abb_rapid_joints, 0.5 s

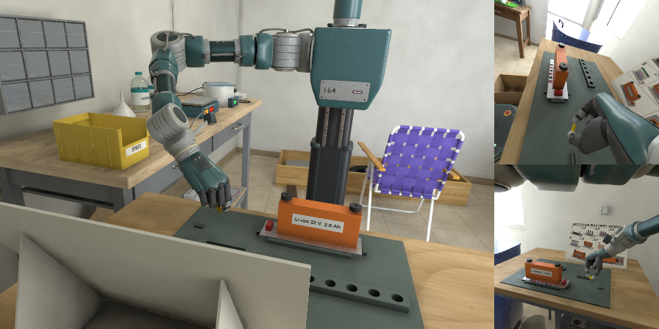R joints 90 68 -116 98 128 -45 -51, 455 -222 887, -23 12 -97, 48 88 -1, 6, tips 15 31 124, 16 60 126, 7 45 63, -10 43 56, -22 41 51. Torso joints 724. Base. Camera 1102 28 1250, -90 -26 -35, -29 96 4
MoveAbsJ [89.6,67.8,-115.6,98.3,128.3,-44.8,-50.7], vmax, fine, tool0;
g_MoveTo 6.4;
Set_thumb [15.1,31.0,124.0];
Set_index [16.0,60.0,125.6];
Set_middle [6.9,44.7,62.9];
Set_ring [-10.2,42.6,55.8];
Set_little [-21.8,41.4,51.1];
Set_torso [723.6];
Set_base [0.0,0.0,0.0];

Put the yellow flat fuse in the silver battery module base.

MoveAbsJ [96.8,70.4,-124.9,112.4,103.7,-26.7,-9.4], vmax, fine, tool0;
g_MoveTo 0.0;
Set_thumb [15.8,41.2,121.4];
Set_index [17.6,49.0,122.2];
Set_middle [6.8,44.8,62.8];
Set_ring [-10.5,43.0,55.6];
Set_little [-21.4,41.3,51.0];
Set_base [0.0,-0.1,0.0];
